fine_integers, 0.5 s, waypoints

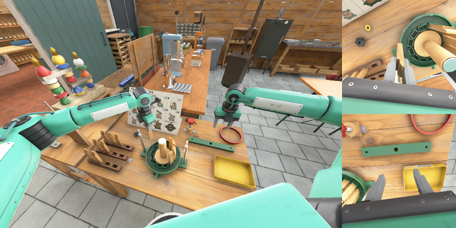R 482 -391 221, 0 0 -100, -41 -91 0, 60. L 579 2 205, 0 0 -100, -90 -44 0, 13. Base. Camera 137 -22 695, 72 -17 -67, -23 -97 0
48164,-39099,22147,30720,-6523,-14,6044,57904,222,20516,26605,-16683,39,1319,0,0,0

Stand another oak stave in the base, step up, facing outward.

48215,-39118,22107,30691,-6528,7,6044,55234,-6753,17810,19345,-24774,77,620,11,-70,7
